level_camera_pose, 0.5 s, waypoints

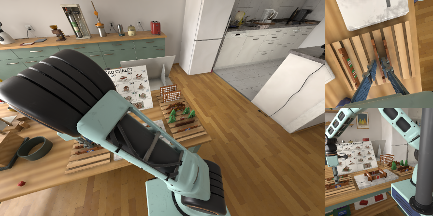R -391 550 270, 0 100 0, 27 0 -96, 20. Base. Camera 1387, 0 72 70, 100 0 0
R402637318500600500527500404020 B500500500

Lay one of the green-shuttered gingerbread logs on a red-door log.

R402638317500600500527500404000
